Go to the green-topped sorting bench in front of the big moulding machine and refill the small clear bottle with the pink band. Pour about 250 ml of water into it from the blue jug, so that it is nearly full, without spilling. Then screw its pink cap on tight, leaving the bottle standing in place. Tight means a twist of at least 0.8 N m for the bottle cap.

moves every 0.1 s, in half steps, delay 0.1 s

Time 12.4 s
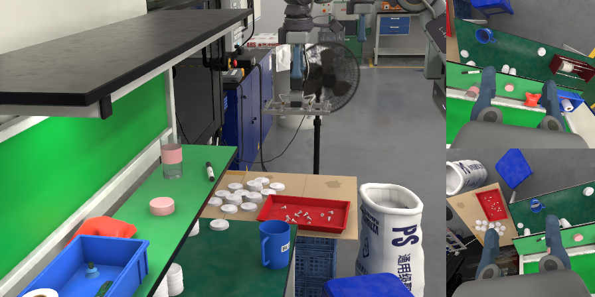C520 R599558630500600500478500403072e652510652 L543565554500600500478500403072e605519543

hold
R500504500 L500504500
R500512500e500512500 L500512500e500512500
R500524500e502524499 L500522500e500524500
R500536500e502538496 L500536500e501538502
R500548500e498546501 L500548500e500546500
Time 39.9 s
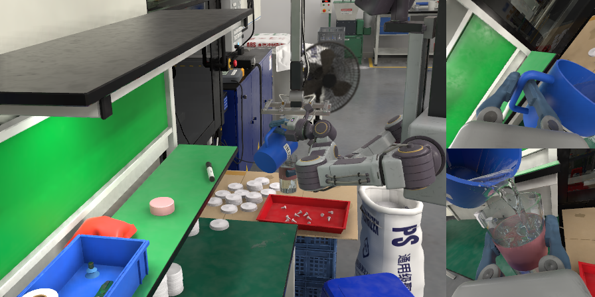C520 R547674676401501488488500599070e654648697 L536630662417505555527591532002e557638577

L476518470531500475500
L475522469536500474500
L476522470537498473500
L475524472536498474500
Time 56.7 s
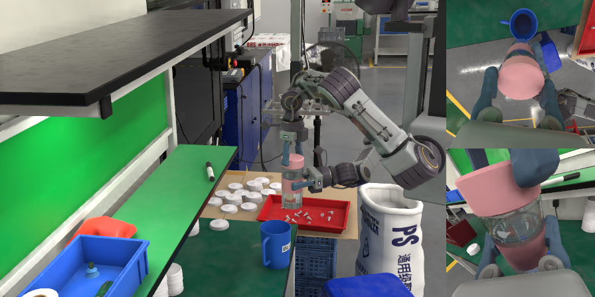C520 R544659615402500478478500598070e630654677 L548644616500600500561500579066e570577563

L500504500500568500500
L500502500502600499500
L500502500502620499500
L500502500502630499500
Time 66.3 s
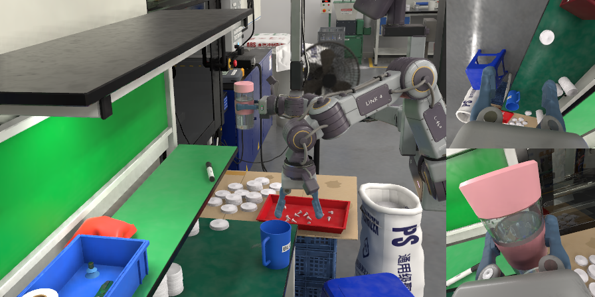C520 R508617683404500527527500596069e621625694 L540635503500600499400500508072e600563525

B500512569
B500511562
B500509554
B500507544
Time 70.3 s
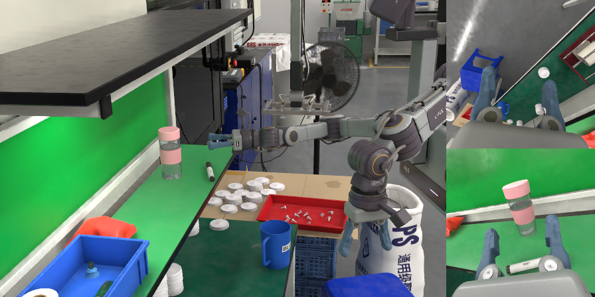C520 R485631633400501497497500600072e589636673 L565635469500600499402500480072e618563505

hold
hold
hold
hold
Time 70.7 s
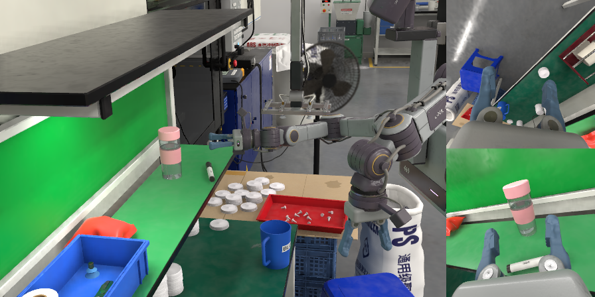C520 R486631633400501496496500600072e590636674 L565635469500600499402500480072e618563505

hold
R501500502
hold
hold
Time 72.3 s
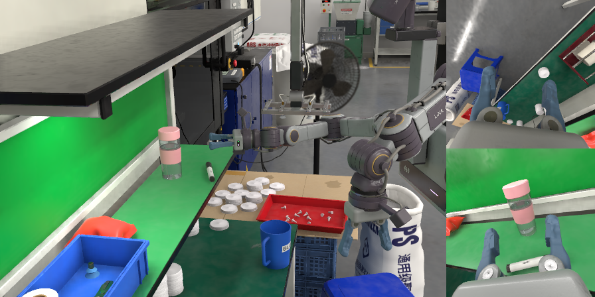C520 R486631633400501496496500600072e590636674 L565635469500600499402500480072e618563505

hold
hold
hold
hold
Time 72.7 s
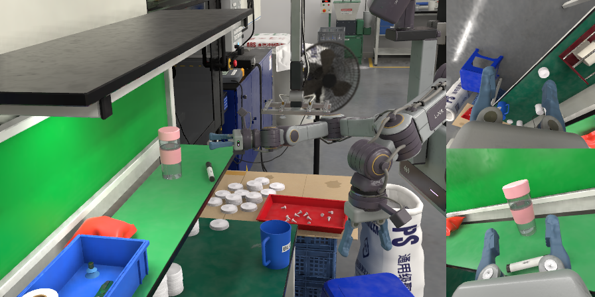C520 R486631633400501496496500600072e590636674 L565635469500600499402500480072e618563505

done
